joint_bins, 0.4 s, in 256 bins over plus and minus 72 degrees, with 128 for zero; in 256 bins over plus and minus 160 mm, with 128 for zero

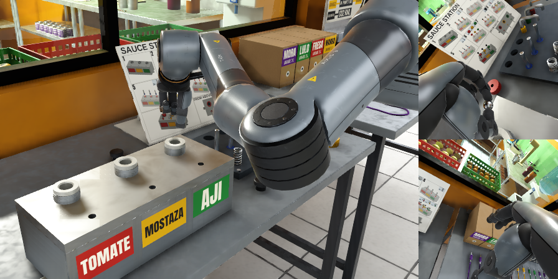R joints 12 79 31 132 74 -113 57, 432 -396 466, -1 0 -100, 90 -43 -1, 96, tips 17 -13 122, 29 106 123, 6 107 125, -18 107 121. L joints 4 68 -15 131 66 -60 1, 485 229 165, 0 0 -100, -73 69 0, 4, tips 17 -30 108, 25 -58 109, 6 -44 71, -13 -40 64. Torso joints 690. Base. Camera -67 907 543, 51 -74 -43, -82 -58 3

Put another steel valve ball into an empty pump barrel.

128 128 128 128 128 128 128 255 128 128 128 128 128 128 128 128 128 128 128 128 109 138 156 117 153 130 106 7 128 128 128 128 128 128 128 128 128 128 128 128 128 128 128 128
